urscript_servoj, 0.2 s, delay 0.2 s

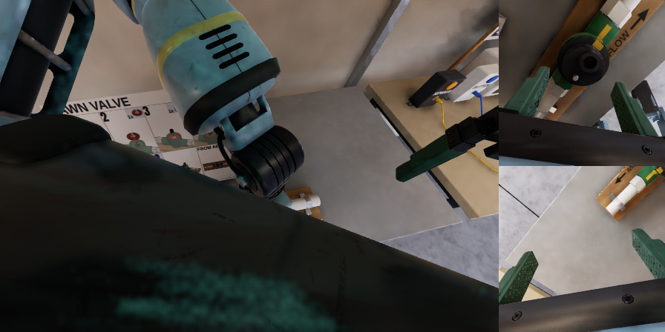R joints 122 46 -62 130 -63 111 -90, 329 -191 341, -1 0 -100, 0 100 0, 110. L joints 142 10 -118 135 -85 56 85, 272 42 141, 1 -1 -100, -53 -85 0, 72. Torso joints 426. Base. Head 22 62. Camera 163 25 536, 43 17 -88, 37 -93 0
servoj([2.1267, 0.8024, -1.0872, 2.2670, -1.1005, 1.9423, -1.5654]) # right
rq_move(0) # right
servoj([2.4781, 0.1739, -2.0575, 2.3617, -1.4901, 0.9692, 1.4867]) # left
rq_move(87) # left
set_torso([0.426])
set_base([0.000, 0.000, 0.0000])
set_head([0.3823, 1.0832])

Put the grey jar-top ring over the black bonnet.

servoj([2.1257, 0.8055, -1.0863, 2.2678, -1.1007, 1.9422, -1.5678]) # right
servoj([2.4778, 0.1716, -2.0566, 2.3597, -1.4889, 0.9699, 1.4867]) # left
set_base([-0.001, -0.028, 0.1243])
